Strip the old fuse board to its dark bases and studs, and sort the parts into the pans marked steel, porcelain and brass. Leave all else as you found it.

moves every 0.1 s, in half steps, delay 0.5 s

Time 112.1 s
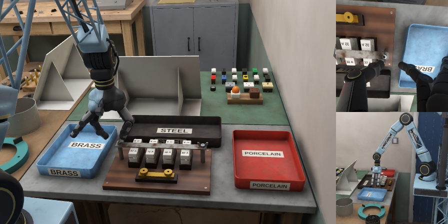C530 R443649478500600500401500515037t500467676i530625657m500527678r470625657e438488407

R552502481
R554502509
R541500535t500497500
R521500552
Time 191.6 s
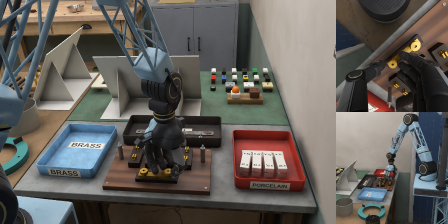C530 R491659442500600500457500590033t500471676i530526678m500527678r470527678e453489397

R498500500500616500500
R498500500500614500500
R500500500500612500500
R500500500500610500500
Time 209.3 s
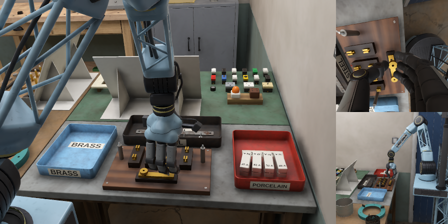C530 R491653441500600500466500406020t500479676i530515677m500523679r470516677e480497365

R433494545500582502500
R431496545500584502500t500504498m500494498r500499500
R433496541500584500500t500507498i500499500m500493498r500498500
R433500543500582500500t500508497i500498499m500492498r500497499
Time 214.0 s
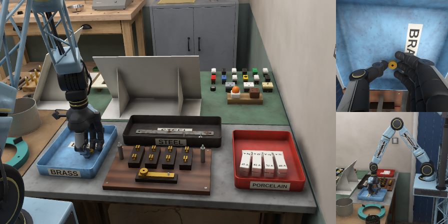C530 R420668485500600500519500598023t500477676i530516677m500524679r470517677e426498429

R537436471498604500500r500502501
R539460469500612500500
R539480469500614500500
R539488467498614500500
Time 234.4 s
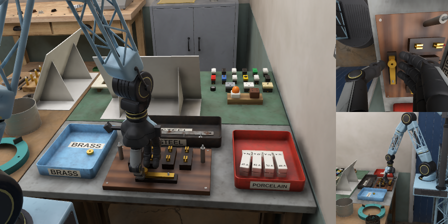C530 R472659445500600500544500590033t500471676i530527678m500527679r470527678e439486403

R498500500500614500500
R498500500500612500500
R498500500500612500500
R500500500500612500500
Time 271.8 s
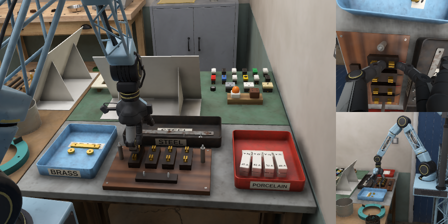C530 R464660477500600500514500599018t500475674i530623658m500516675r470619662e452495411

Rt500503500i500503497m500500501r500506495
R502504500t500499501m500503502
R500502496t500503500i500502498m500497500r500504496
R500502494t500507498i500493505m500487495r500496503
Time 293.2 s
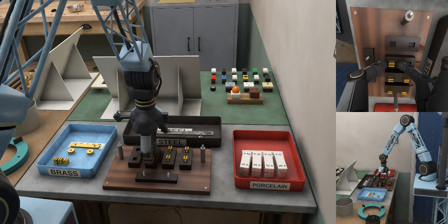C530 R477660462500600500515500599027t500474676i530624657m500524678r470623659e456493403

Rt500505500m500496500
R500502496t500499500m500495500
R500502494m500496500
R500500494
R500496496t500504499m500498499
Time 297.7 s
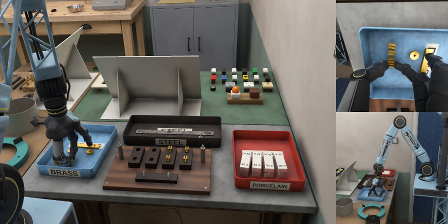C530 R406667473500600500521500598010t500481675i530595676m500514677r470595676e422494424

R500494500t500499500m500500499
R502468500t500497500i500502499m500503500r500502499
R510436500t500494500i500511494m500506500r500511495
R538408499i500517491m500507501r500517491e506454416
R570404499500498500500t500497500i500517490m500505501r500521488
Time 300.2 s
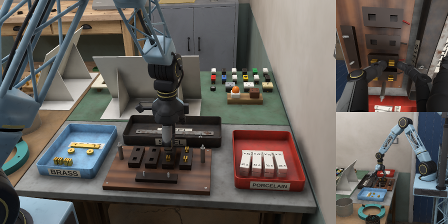C530 R492659473500600500515500599026t500474676i530625657m500524678r470625657e464499407

R500504504t500501500m500499500
R500510508500498500500t500505500m500495500
Rt500508500m500492500
Rt500501500m500499500
R498506498t500503499i500498501m500496498r500498502
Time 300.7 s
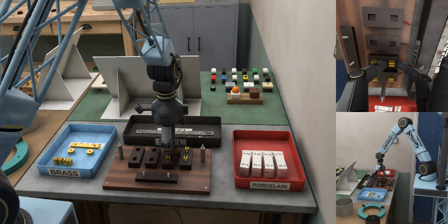C530 R492659472500600500515500599026t500474676i530625657m500524678r470625657e463499407

R498506496t500507497i500495504m500491496r500494505
R498502494t500511496i500493506m500484493r500493506
R498498498i500492506r500493506
R500492500t500510497i500492506m500486495r500492506
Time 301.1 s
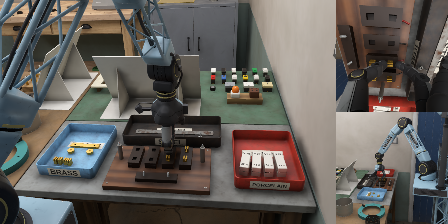C530 R492660473500600499514501599019t500477676i530625657m500519678r470625657e464500408

R500488500i500492506r500492506
R500484500i500492505r500492506
R500478500i500492505m500485494r500492505
R500468500i500492505r500493504
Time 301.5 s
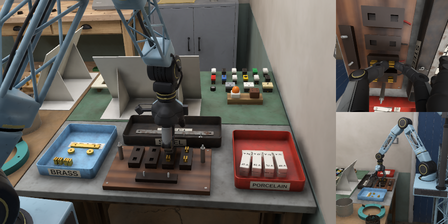C530 R492660473500600500514500599011t500480674i530618662m500515676r470619662e464499408

R496458498i500492505r500497502
R470444499t500510497i500492505r500495503
R436436499i500492504r500495503
R394454500r500497502
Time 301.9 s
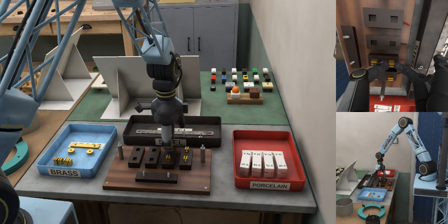C530 R492658473500600500514500599010t500481674i530610668m500515676r470611668e463498406

R368480501498502502500r500498501
R356498501498502502500i500497501
R354500501r500500499
R352500499r500499500
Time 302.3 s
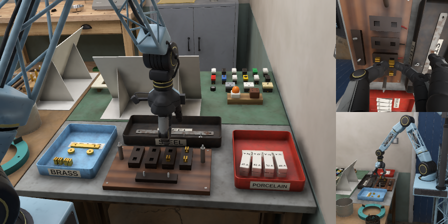C530 R486647472500600500514500599010t500481675i530599674m500515676r470603673e455492401

R352500501r500498501
R354500499500502502500r500495502e448488503
R354502499e452492507
R362516501
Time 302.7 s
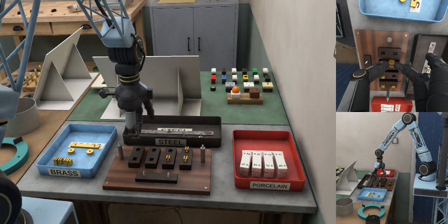C530 R459644472500600500515500599010t500481675i530595676m500515676r470601674e441486400

R374536501r500497501
R418552500
R462556499
R490538498
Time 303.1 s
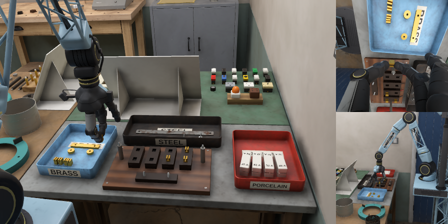C530 R433644472501600500516500599010t500481675i530594676m500515676r470598675e431484401

R500516500
hold
hold
hold
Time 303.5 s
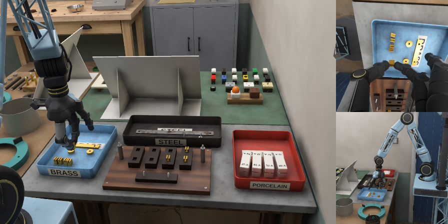C530 R411653472500600500516500599010t500481675i530594676m500515676r470594676e423487411

hold
R500524500
R500548500
R498556502
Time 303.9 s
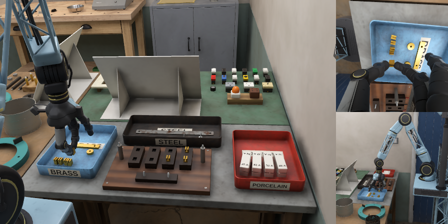C530 R411655472500600500516500599010t500481675i530594676m500515676r470594676e423487412

R500546500
R500530498
R500520500
hold
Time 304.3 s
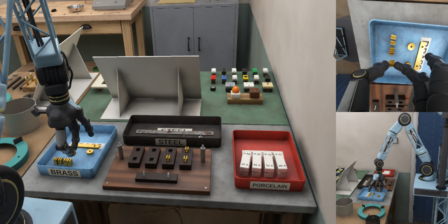C530 R411660472500600500516500599010t500481675i530594676m500515676r470594676e424490417

hold
R500500500500502500500
hold
hold
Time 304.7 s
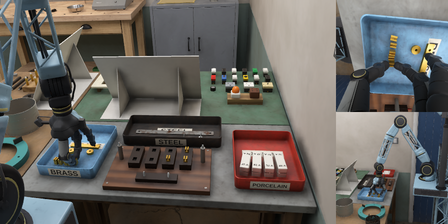C530 R411667472500600500516500599010t500481675i530594676m500515676r470594676e423494423

Rt500505498m500492497
R500500500t500501500m500499500
Rt500499500m500501500
Rt500499500
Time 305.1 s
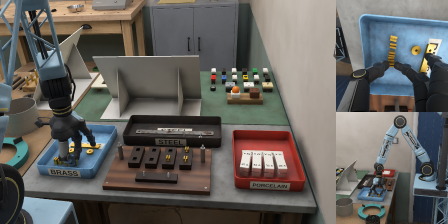C530 R410667472500600500517500599011t500481675i530594676m500515676r470594676e423494423

Rt500499500m500501500
R502494500t500499500
R502470500t500496500m500504500
R508440498t500495500
R532412493t500497500i500507497m500504500r500507497
R562404489t500498500i500518490m500503501r500516491
R598426486500498500500t500499500i500520489m500503501r500517491
R622460482i500519488r500516490
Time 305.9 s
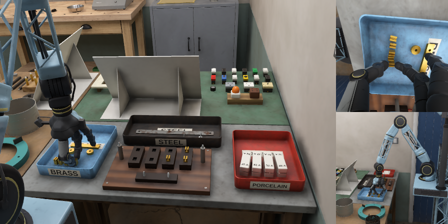C530 R411665472500600500517500599016t500478675i530594676m500518677r470594676e423492421

R636486481i500514489m500502501r500514490e555498467
R640496479498500500500t500499500i500510492r500513490e560506477
R640500477
R638502477i500504497
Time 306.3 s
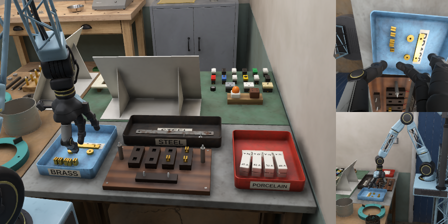C530 R419649471500600500517500599023t500475675i530605671m500521677r470603672e425485408

R638500477500498498500r500502498
R638502477
R636510479
R626524481
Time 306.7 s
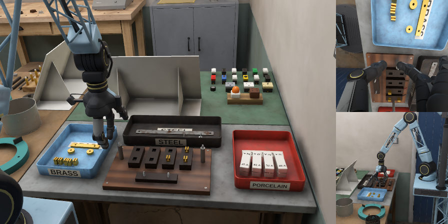C530 R449646466499600500516500599026t500474675i530624658m500524678r470622659e438484398

R592550486
R552566491
R518558498
R502536500
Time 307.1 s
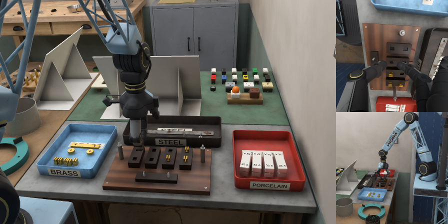C530 R477647462499600500515500599026t500474675i530625657m500524678r470624657e450487395

R498514500
hold
hold
R498504504t500501500m500498500
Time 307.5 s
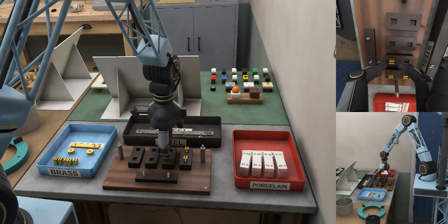C530 R491658460499600500515500599026t500474676i530625657m500524678r470624657e461494400

R498508508t500504500m500495500e510506504
Rt500508500m500495500
Rt500510500m500496500
R498504496t500498500m500496500
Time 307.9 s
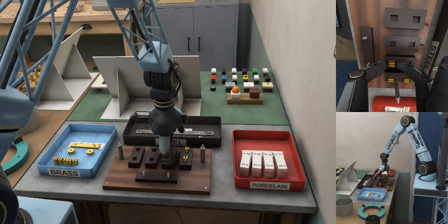C530 R491660460500600500515500599026t500474676i530625657m500524678r470624657e461495401

R500504494m500496500
R500500494m500496500
R500496496m500496501
R498494498t500504499m500498499r500499501
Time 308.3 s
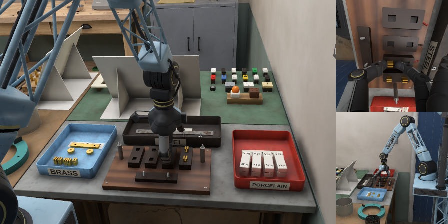C530 R490660461500600500515500599020t500477676i530625657m500520678r470624657e462496401

R500490500t500510498i500496503m500491496r500495504
R500484500t500515496i500492506m500484493r500493506
R500478500t500513496i500490508m500485493r500492506
R500470500i500492506m500488495r500492506
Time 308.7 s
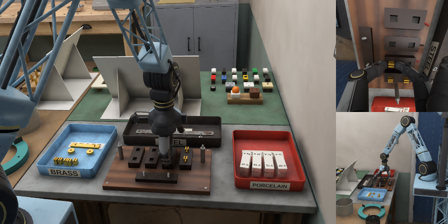C530 R490660460500600500515500599018t500475676i530625657m500516678r470624657e462495401

R496460498t500504499m500495498r500492506
R474444505t500505499m500494498r500492505
R442438509t500495503i500516487m500508505r500511492
R404454516500498500500t500498502m500508504
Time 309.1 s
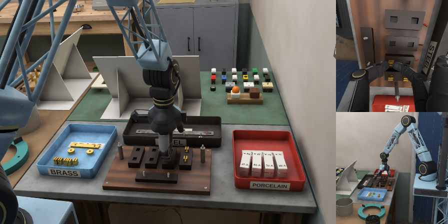C530 R490657460500600500515500599000t500485673i530614666m500506674r470618662e461494399

R378480518t500500501i500515488m500500501r500511492
R398496516t500500501i500509492m500503501r500504496
R450500507i500508493
R492500500i500505496m500504501r500502498
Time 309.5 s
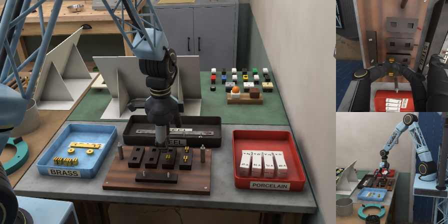C530 R487648461500600500515500599000t500486673i530607671m500506674r470610668e457490395

Ri500505496
hold
R502500500500500500500t500498500m500502500
R528502495t500495500m500505500
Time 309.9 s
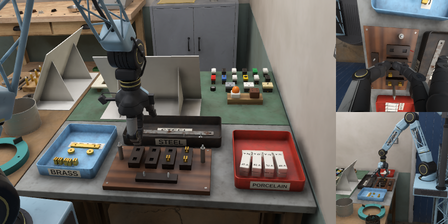C530 R466644464501600500514500599003t500484675i530621661m500511677r470623658e443485394

R558506491t500492500m500508500
R592518486t500491500m500509500
R610532484
R590554488
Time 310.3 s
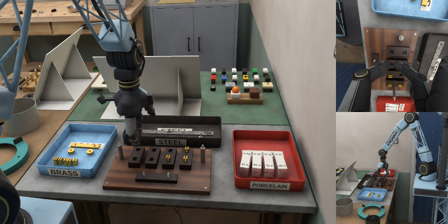C530 R467644464500600500514500599006t500484676i530624658m500514678r470625656e444485394

R556568491
R522560498
R506538500
R498516500
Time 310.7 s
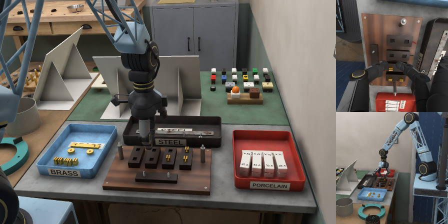C530 R483647461500600500514500599023t500476676i530623658m500522678r470625656e452488395

hold
hold
hold
R502504500t500503500m500497500
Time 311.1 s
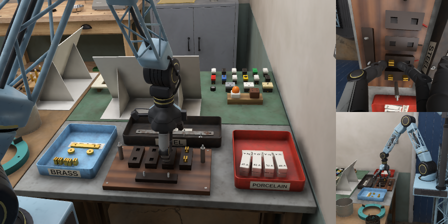C530 R491659460500600500514500599026t500474676i530623658m500524678r470625656e461495401

R502508498t500507500m500494500
R502506498t500510500m500491500
Rt500502499i500501499m500497499r500499501
Rt500505498i500499501m500491497r500495505
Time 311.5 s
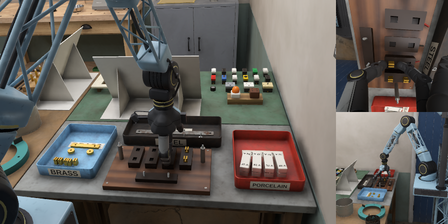C530 R490659460500600500514500599026t500474676i530623658m500524678r470625656e461495401

Rt500508496i500495504m500486494r500493506
R500498500t500511496i500492507m500484494r500493506
R500494500i500491507r500492506
R500490500t500512496i500492506r500492506
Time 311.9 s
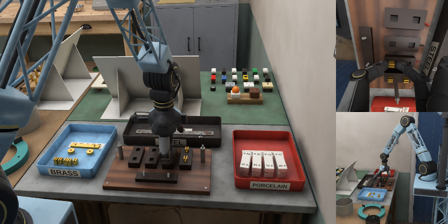C530 R490660460500600501514499599015t500480676i530623658m500518678r470625656e461495401

R500488500i500492506r500492506
R500484500i500492505m500485494r500492505
R500480500t500510496r500492505
R500468500i500497502r500492505
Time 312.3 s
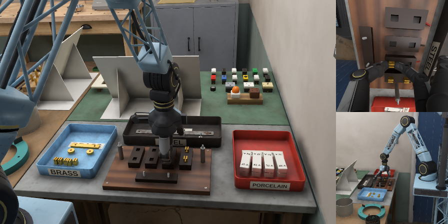C530 R490660460500600500514500599011t500480675i530616664m500514676r470617663e461495401

R496458500i500496502r500492505
R472444505
R442438509
R404454516i500497502
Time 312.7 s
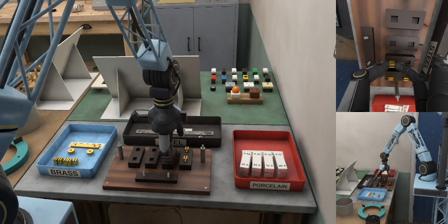C530 R491658460500600500514500599010t500482675i530608670m500515677r470609669e460494400

R378480518i500496502e446478497
R364498521498498502500e450486507
R362500521i500499500
R360500521i500499500
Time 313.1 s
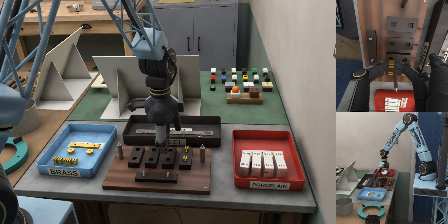C530 R485647461501600501514499599010t500482675i530602673m500515677r470600675e452488394

R362500521i500498501
R364500521
R364502521500498502500i500497501
R370518519
